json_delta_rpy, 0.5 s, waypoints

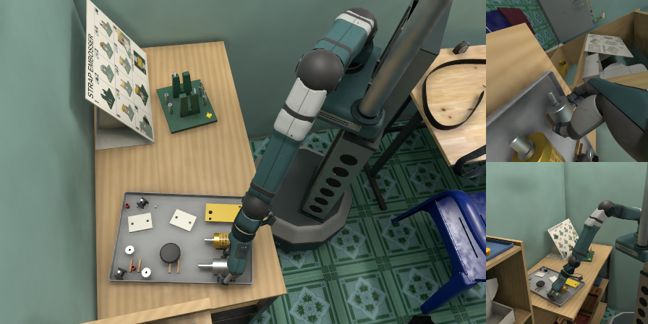R 129 662 29, 39 17 -91, -41 91 0, 37, tips 15 21 124, 21 72 125, 4 73 125. Base. Camera 51 906 1083, 14 -48 -87, -91 -42 8

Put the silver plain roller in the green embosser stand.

{"arm": {"position": {"x": 2.5, "y": -3.1, "z": 17.8}, "grip": 0.24, "thumb": {"thumb_x": 3.0, "thumb_y": 34.6, "thumb_z": -12.1}, "index": {"index_x": -1.0, "index_y": -24.6, "index_z": -7.8}, "middle": {"middle_x": 0.4, "middle_y": -13.5, "middle_z": -3.9}}}
